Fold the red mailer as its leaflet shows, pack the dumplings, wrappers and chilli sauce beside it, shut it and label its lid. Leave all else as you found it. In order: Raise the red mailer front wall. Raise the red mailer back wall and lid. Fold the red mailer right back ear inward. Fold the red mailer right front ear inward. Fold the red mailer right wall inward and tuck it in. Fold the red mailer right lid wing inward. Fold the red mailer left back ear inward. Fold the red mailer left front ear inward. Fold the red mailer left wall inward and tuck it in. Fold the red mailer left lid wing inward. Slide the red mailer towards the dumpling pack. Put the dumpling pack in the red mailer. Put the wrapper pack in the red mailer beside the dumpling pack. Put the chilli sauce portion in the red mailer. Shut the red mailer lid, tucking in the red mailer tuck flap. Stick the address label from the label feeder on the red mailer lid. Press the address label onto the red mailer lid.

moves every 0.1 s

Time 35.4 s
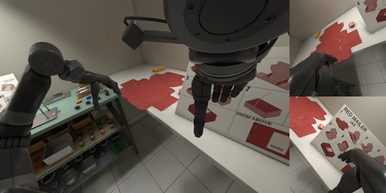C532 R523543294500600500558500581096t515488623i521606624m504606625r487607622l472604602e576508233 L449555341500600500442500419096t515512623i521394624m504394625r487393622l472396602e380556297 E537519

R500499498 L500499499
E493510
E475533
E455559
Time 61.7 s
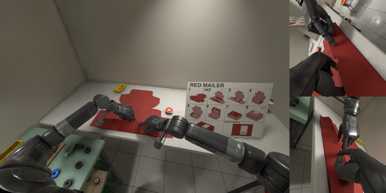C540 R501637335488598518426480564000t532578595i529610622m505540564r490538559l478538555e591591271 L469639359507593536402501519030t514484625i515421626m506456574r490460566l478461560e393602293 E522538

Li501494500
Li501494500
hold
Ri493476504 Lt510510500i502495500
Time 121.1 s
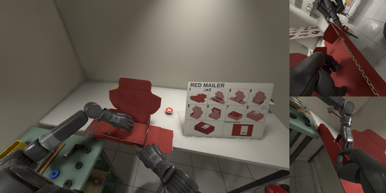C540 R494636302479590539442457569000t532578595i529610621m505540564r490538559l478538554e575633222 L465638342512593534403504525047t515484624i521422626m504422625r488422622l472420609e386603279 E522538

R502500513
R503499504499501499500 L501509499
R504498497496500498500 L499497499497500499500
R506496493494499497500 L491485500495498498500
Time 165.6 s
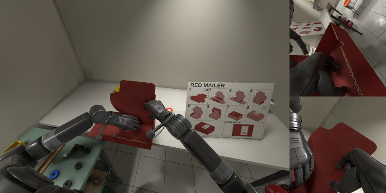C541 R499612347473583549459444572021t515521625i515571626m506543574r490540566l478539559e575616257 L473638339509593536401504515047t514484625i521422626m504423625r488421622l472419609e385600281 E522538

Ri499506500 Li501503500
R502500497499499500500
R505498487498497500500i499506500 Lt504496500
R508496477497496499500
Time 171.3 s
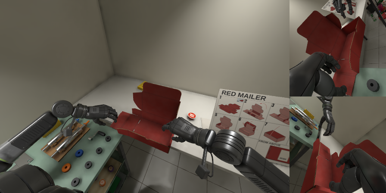C541 R522612314477590537427459555025t515519625i515575626m506543574r490540566l478539559e610603235 L447620338519595523406524477046t515483624i521422625m504423625r488421622l472419609e375593264 E522538

B498500550
B498500535
B499500518
hold
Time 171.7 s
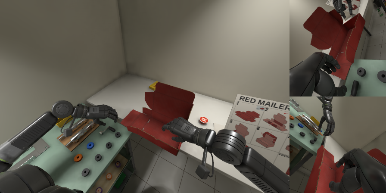C541 R523612314477590538427459555025t515519625i515575626m506543574r490540566l478539559e609603238 L447620338519595523406524477046t515483624i521422625m504423625r488421622l472419609e374593261 E522538

R501500501
hold
hold
hold
Lt501500501i500499500
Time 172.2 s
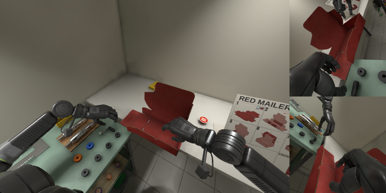C541 R522612315477590537427459555025t515519625i515575626m506543574r490540566l478539559e609603238 L447620338519595523406524477046t515483624i521422625m504423625r488421622l472419609e374593261 E522538

Lt519493501i500486499m500493502r500499500
Lt544469491i502464493m500476504r499486501l499495499
Lt550448474i504449481m500445492r497465496l495485496
Lt530435459i504457478m501442482r496448485l491469486
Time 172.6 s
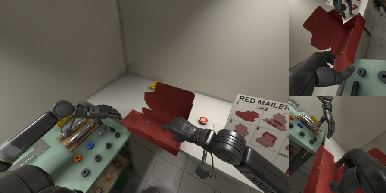C541 R522612314477590537427459555025t515519625i515575626m506543574r490540566l478539559e609603238 L447620338519595523406524477052t568444608i524376613m504380625r486395621l469408607e374593260 E522538

Lt494440458i503476483m501460480r496454477l490467480
Lt485464474i501490492r498477485l494479485
Lt488486491i501494495m500491491r499490491
Lt496500502i501502502m500509506r500499500l499497497
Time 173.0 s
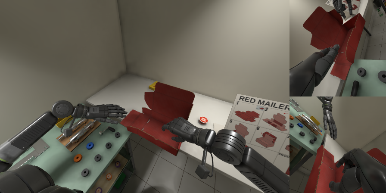C541 R522612314477590537427459555025t515519625i515575626m506543574r490540566l478539559e609603238 L447620338519595523406524477028t559398575i526359600m505351607r483359601l461381589e374593261 E522538

Lt495509511i502512511m500562519r502535518l501511508
Lt488516516i502525518m501602491r505587507l508553514
Lt479520514i502520514m501587447r507596462l516579487
Lt480512507i501513507r505558438l514562458
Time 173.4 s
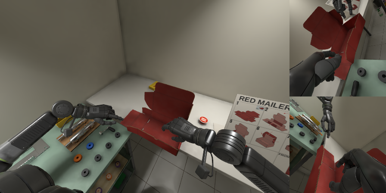C541 R522612314477590537427459555025t515519625i515575626m506543574r490540566l478539559e609603238 L447620338519595523406524477000t540416593i529383618m506460583r490459589l471453590e374593261 E522538

Lt489507503i500509504l511524455
Lt497503500l503502477
Lt500503501m500499495
R501500502500500498500t501499500i500501500 L503500504500501500500t499502500
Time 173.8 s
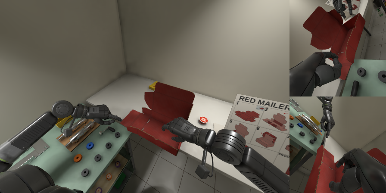C541 R522612315477590537427459555025t515519625i515575626m506543574r490540566l478539559e609603238 L447620338519595523406524477000t534421594i529390621m506460566r490463559l478463556e374593260 E522538

R500503508499499492500 L509502519498505500500m500499497l500500498
R498506513497498486500t500498500 L513503532496509500500
R497507516497498484500 L513503538496510500500
R498507516497498484500t499500500 L512504536496509501500
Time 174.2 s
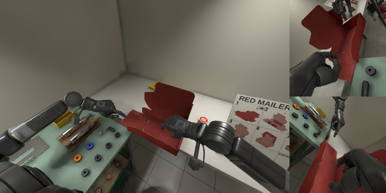C541 R522614319492594534420474554028t515517625i515576626m506543574r490540566l478539559e606600246 L451622349521596516404523486000t532422594i529390621m506460564r490463559l478463554e375587275 E522538

R499508515497498485500t500499500i500501500 L512503534497509501500e521506542
R499509515497498484500 L513502534497509500500e533524540
R499514516498498485500i500501500 L515503535497510499500e541529541
R502524519498499486500 L516503538496511500500
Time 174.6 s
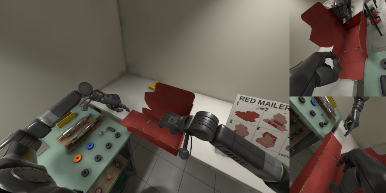C541 R522619325511594531415493553029t515517625i515577626m506543574r490540566l478539559e601596257 L456624362523597509403523498000t532422594i529390621m506460564r490463559l478463554e386592291 E522538

R506534520498499489500 L517504540496511501500
R508539518 L520506539496509500500
R508538514 L523509536495507499500
R507533508 L526513531494505499500
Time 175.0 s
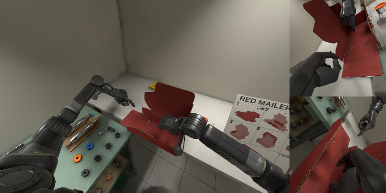C541 R525634332518594529415500552029t515517625i515577626m506543574r490540566l478539559e597598258 L464627376524597499403524508000t532422594i529390621m506460564r490463559l478463554e405595308 E522538

R504526505 L528516527493502499500
R502519502 L529519524492500499500
R500514500 L526517519493500499500
L516510511
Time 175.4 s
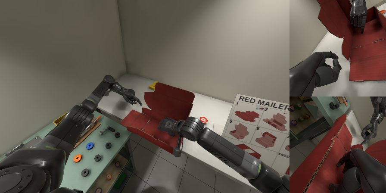C541 R525639334518594530415499552031t514514624i515576625m506543574r490540566l478539559e596601258 L474634385525596488404526507000t532422594i529390621m506460564r490463559l478463554e425592321 E522538

R503511499i500502500
R503511499t502503500 L500501501500499500500
hold
L501500500
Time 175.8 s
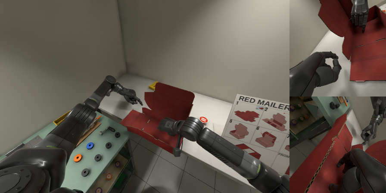C541 R525639334518594530415500552031t513514624i514576625m506543574r490540566l478539559e596601258 L475634386525596488404526507000t532422594i529390621m506460564r490463559l478463554e428591322 E522538

Rt503504500i501503500 L510508491
L520518478500501500500
Rt504505500 L514519469501500499500
Rt504505501i501503501 L500510468502497499500
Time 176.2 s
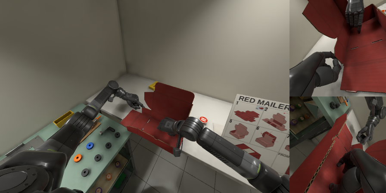C541 R525639334518594530415500552030t514515624i515577625m506543574r490540566l478539559e596601258 L480640379526596489404527507000t532422594i529390621m506460564r490463559l478463554e424598317 E522538

L489503468504495498500
Rt504505501 L490502467504495498500e456515465
L496502466505495498500
Rt505505500 L504501466506494498500i501501501
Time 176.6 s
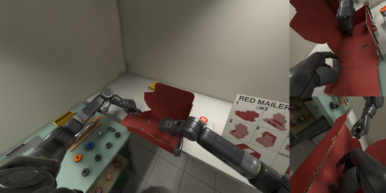C541 R525639334519593530415500552030t514515625i515577625m506543574r490540566l478539559e596601258 L476641365528596498404528501000t532422594i528390621m506460564r490463559l478463554e408605304 E522538

L512501467507494498500
Rt505506500 L519501470506494498500
Ri501504501 L525502475506494498500
L530502481506494497500
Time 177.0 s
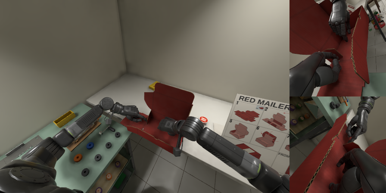C541 R525639334519593530415500552030t514515625i515577626m506543574r490540566l478539559e596601258 L484641355530595509405531495000t532422594i528391622m506460564r490463559l478463554e400608293 E522538

Rt505506500 L532503491505495497500i501499499
Rt506506499 L532503500505496497500
L531503506505496497500i501498499
L529503508505496496500
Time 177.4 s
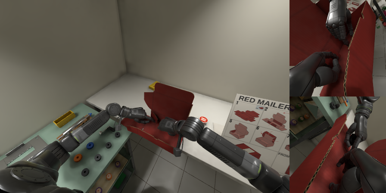C541 R525639334518593531415499552030t514516624i515577626m506543574r490540566l478539559e596601258 L495642354534593517407535492000t532422594i529391622m506460564r490463559l478463554e404613291 E522538

Ri501504500 L520502507503497497500
Rt506507500 L509501505
Li500499499
Li499498499
Rt507506500i501503500 Li498498499
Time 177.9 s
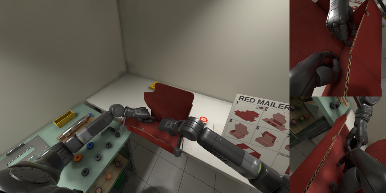C541 R526639334518593531415500552030t514516624i515578625m506543574r490540566l478539559e596601258 L499643356535592519408537491000t532422594i531391621m506460564r490463559l478463554e407615292 E522538

L495497498499500501500
Rt507507500 L481488490498501502500
L470476486497502503500i498499500
L469461492497503503500
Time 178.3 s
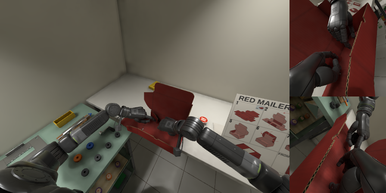C541 R525639334519593530415500552030t515516624i515578625m506543574r490540566l478539559e596601258 L493638352534593517407535492000t532422594i529389621m506460564r490463559l478463554e401611290 E522538

Ri500502501 L474455498496506504500
L477459499495510506500i501501500
Rt507507500 L473470494494513508500
L463483489495515508500
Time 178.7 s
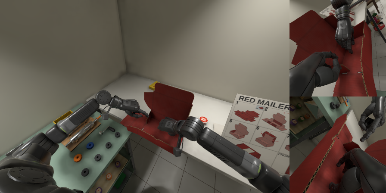C541 R525639334518593531415500552030t514516624i515577626m506543574r490540566l478539559e596601258 L482623350528596509404528501000t532422594i529390621m506460564r490463559l478463554e394601295 E522538

L454492485497516506500
L449499483498517504500
L450506484498516502500
Rt508508500 L455517486500515501500
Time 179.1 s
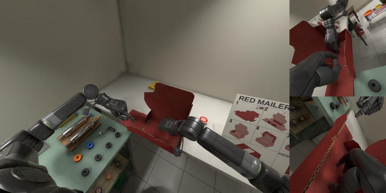C541 R526639334518593531415500552030t514516624i515577626m506543574r490540566l478539559e596601258 L463622343523597501405523521000t532422594i529390621m506460564r490463559l478463554e386593291 E522538

L466530489502513499500
L484544494504509497500
Ri500502500 L497545498504505496500
L503529501503502498500
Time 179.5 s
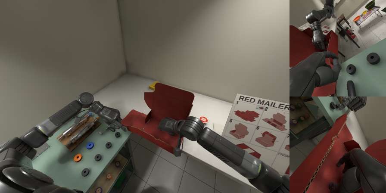C541 R526639334519593531415500552030t514516625i515577626m506543574r490540566l478539559e596601258 L455636340527596502409525534000t532422594i529390621m506460564r490463559l478463554e384596285 E522538

hold
L502501501
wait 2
Rt509508499
L501501502
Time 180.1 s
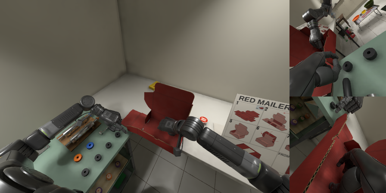C541 R526639334519593530415500552030t514516625i515577625m506543574r490540566l478539559e596601258 L455639340527596503410525535000t532422594i529390621m506460564r490463559l478463554e385598285 E522538

L502501503
hold
hold
hold
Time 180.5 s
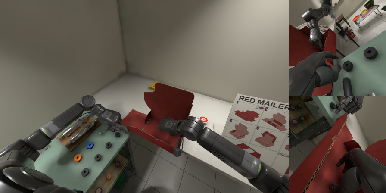C541 R526639334519593531414500552030t515516624i515577625m506543574r490540566l478539559e596601258 L455639341527596503410525535000t532422594i529390621m506460564r490463559l478463554e385598285 E522538

L509500511501498501500
L518501520501496503500
Rt509509499 L524500528499497505500
L525499529498499506500
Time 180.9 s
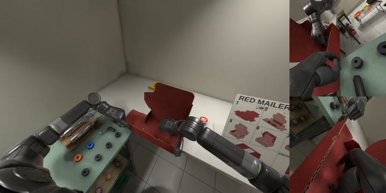C541 R526639334519593531414500552030t515516624i515577625m506543574r490540566l478539559e596601258 L461639348523597503407521532000t532422594i529390621m506460564r490463559l478463554e390600290 E522538

L527497525498501506500i499501501
Rt510509499 L531497519500503506500
L534497511502505507500i498500500
L536496504504507508500i499498500
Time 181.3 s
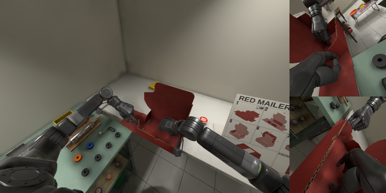C541 R526639334518593531414500552030t515516624i515577625m506543574r490540566l478539559e596601258 L473638354515599503408513536000t532422594i529392622m506460564r490463559l478463554e402602301 E522538

L535495496506508509500
L534494490507509510500i500498499
L531493484507511511500
L527494480506512511500i500498499
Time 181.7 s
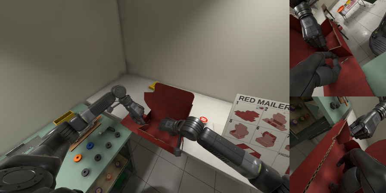C541 R525639334518593531414500552030t515516624i515578625m506543574r490540566l478539559e596601258 L484636350502599510413496549000t532422594i528391622m506460564r490463559l478463554e410602307 E522538

L521495480501513511500i500497499
Rt510509500 L515498482496513512500
Ri500501500 L510500486491512511500
L507502489489510510500
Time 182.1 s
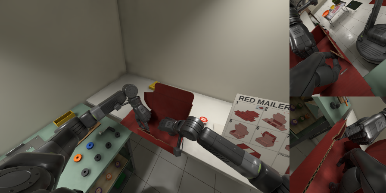C541 R525639334519593530414500552029t515516625i515578625m506543574r490540566l478539559e596601258 L489635343488599506423487563000t532422594i528390621m506460564r490463559l478463554e419601313 E522538

L504501494491506506500
hold
L500500500
Li501500500
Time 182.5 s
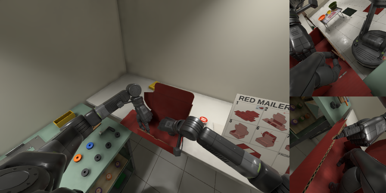C541 R525639334519593530415501552029t515516625i515578625m506543574r490540566l478539559e596601258 L490636342484599500426488567000t532422594i528389621m506460564r490463559l478463554e423601315 E522538

Ri500500501
Rt510509499i500499500
Li501500500
L499500500
hold
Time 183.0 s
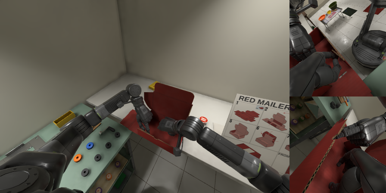C541 R525639334519593530414501552029t515516624i515578625m506543574r490540566l478539559e596601258 L490636342485599500426488566000t532422594i529389621m506460564r490463559l478463554e423601315 E522538

Li501501500
hold
hold
L498495509504496496500
L495489517508491490500
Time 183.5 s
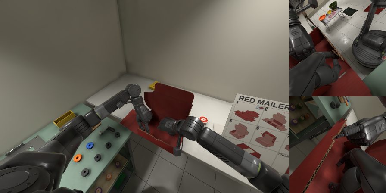C541 R525639334519593530415501552029t515516624i515578625m506543574r490540566l478539559e596601258 L489635342486599502425488565000t532422594i529390621m506460564r490463559l478463554e422601314 E522538

L490480520508488486500
Rt509508499 L486474517504487486500
L483472514498486487500
L481474510493484489500
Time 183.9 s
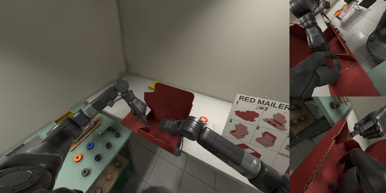C541 R525639334519593530415501552030t515516624i515578625m506543574r490540566l478539559e596601258 L485626349503600507414499550000t532422594i529390621m506460564r490463559l478463554e412599311 E522538

L479482505489484492500i499500500
L478490501487484496500
L479496498486484498500
Ri500499501 L480497498486483499500
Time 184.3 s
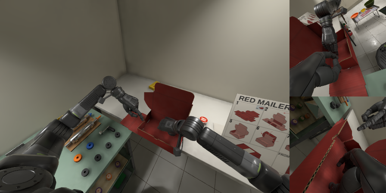C541 R525639334519593530415500552030t515516624i515577625m506543574r490540566l478539559e596601258 L477621349511599493405513529000t532422594i529390621m506460564r490463559l478463554e405598307 E522538

L481497498486483500500
Rt509509499 L482497499487483501500
L484498499487483502500e482492489
L486498500488482502500
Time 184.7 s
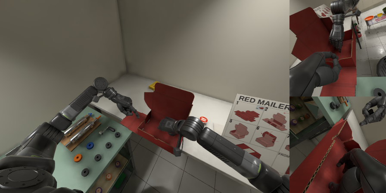C541 R525639334518593531414500552029t515517624i515577626m506543574r490540566l478539559e596601258 L470620348514597478401515504000t532422594i528390621m506460564r490463559l478463554e398597302 E522538

Ri501500500 L488499500489482502500
L489500500489481503500
L489500501489481504500
Rt509508500 L490499501489481504500
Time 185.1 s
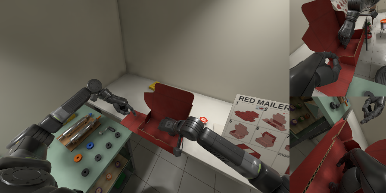C541 R526639334518593531415500552029t516517624i515577626m506543574r490540566l478539559e596601258 L465620348518593468403510477000t532422594i528390621m506460564r490463559l478463554e392594298 E522538

Ri501500500 L491499501490482504500
L491500501490482504500
Rt508508500 L492500502490481504500
L492500502490481504500
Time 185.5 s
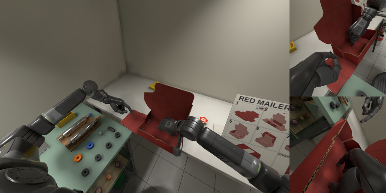C541 R526639334519593530415500552029t516517624i515577626m506543574r490540566l478539559e596601258 L461620348522589460412501453000t532422594i528390621m506460564r490463559l478463554e387591295 E522538

L493500501490481505500
L494500501490482505500
Ri500500499 L494500501490482505500
Rt507507499 L494500502490482505500
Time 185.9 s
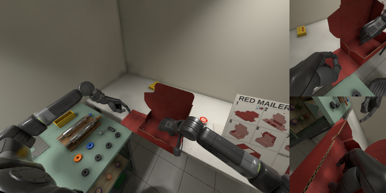C541 R526639334519593530415501552028t516517625i515577625m506543574r490540566l478539559e596601258 L459620347527585454426488433000t532422594i528390621m506460564r490463559l478463554e383586292 E522538

L495500502490481506500
L496500502490481506500
Rt508506500i500500501 L497500501490482506500
L496500501490482506500
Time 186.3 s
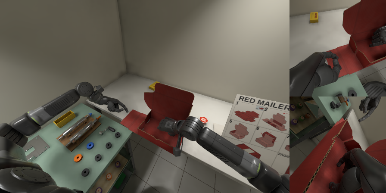C541 R526639334519593530415501552028t515517624i515577625m506543574r490540566l478539559e596601258 L457619348533581451446473420000t532422594i528390621m506460564r490463559l478463554e380582291 E522538

L497500502490482506500
L498500502489482507500
L499501502489482507500
L500501502489483507500
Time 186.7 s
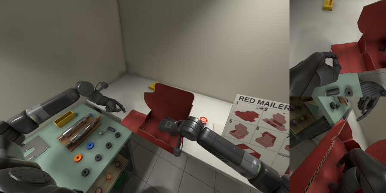C541 R526639334519593530415500552028t515517624i515576625m506543574r490540566l478539559e596601258 L455619348539577449470458415000t532422594i528390621m506460564r490463559l478463554e380580292 E522538

Rt508506500 L501500502489483507500
L502500502489483507500
Ri500502501 L502500502489482508500
L502501502489483508500
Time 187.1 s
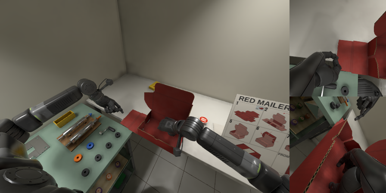C541 R526639334519593530415500552028t515517624i515576625m506543574r490540566l478539559e596601258 L456620348544573447494444417000t532422594i528390621m506460564r490463559l478463554e382580294 E522538

Ri500502500 L502501502489483508500
L502501502489483507500
Ri500503500 L502501502489483508500
L502500502489483508500
